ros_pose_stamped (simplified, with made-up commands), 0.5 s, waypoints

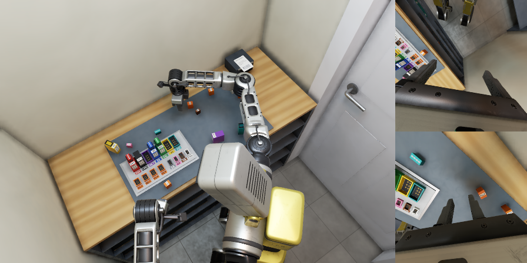R 436 -471 126, 1 0 -100, 12 -99 0, 35. L 317 126 328, 0 0 -100, 0 100 0, 110. Base. Camera 97 259 1301, 17 -45 -88, -97 -24 -6
right_pose: {position: {x: 0.4363, y: -0.4709, z: 0.1257}, orientation: {x: 0.998, y: 0.060, z: 0.002, w: 0.001}}
right_gripper: {position: 0.0346}
left_pose: {position: {x: 0.3174, y: 0.1260, z: 0.3282}, orientation: {x: 0.000, y: -1.000, z: 0.001, w: 0.000}}
left_gripper: {position: 0.1100}
base: {forward: 0.0000, left: 0.0000, turn_left: 0.000}

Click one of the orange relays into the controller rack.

right_pose: {position: {x: 0.4156, y: -0.5384, z: 0.0877}, orientation: {x: 0.976, y: 0.216, z: 0.001, w: 0.000}}
left_pose: {position: {x: 0.3176, y: 0.1260, z: 0.3280}, orientation: {x: 0.000, y: -1.000, z: 0.000, w: 0.000}}
base: {forward: -0.0002, left: 0.0000, turn_left: 0.000}
